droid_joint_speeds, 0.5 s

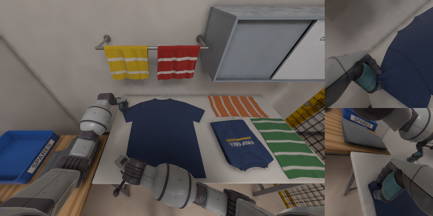R joints 24 15 -70 117 2 -75 31, 326 208 21, 0 0 -100, 71 71 0, 26, tips 21 32 153, 30 78 155, 6 80 154. L joints 38 22 -12 69 32 -60 -11, 812 331 21, -1 0 -100, -98 21 1, 22, tips 21 -36 153, 29 -80 154, 6 -76 154. Torso joints 563. Base. Head 0 46. Camera 115 -1 764, 69 0 -72, 0 -100 0

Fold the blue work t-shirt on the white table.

[0.00, 0.00, 0.00, 0.00, 0.00, 0.00, 0.00, 0.92, 0.000, 0.014, 0.000, 0.000, -0.017, 0.000, 0.000, -0.014, 0.000, 0.00, 0.00, 0.00, 0.00, 0.00, 0.00, 0.00, 0.96, 0.000, -0.015, 0.000, 0.000, 0.014, 0.000, 0.000, 0.016, 0.000, 0.000, 0.000, 0.000, 0.000, 0.00, 0.00]
